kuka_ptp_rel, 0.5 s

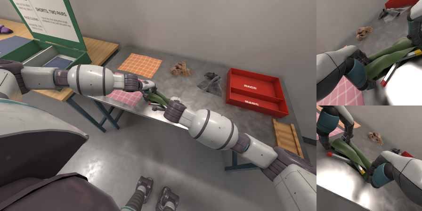R joints 64 25 -83 118 9 -91 81, 532 94 22, 4 2 -100, 100 8 5, 0, tips 22 54 151, 29 71 154, 5 67 153. L joints 67 69 -81 119 27 -48 62, 587 287 21, 2 -1 -100, -98 17 -3, 57, tips 22 -19 153, 30 -96 155, 6 -96 154. Torso joints 513. Base. Head 24 57. Camera 154 28 671, 49 22 -84, 41 -91 0

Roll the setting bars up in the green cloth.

R: PTP_REL {A1 -0.06, A2 0.02, A3 -0.03, A4 -0.02, A5 -0.02, A6 0.05, A7 0.02}
L: PTP_REL {A1 -0.05, A2 -0.03, A3 -0.03, A4 -0.02, A5 -0.05, A6 -0.01, A7 0.03}
L: GRIP(55.6)
L: SET_thumb({thumb_x -1.4, thumb_y -1.1, thumb_z -0.1})
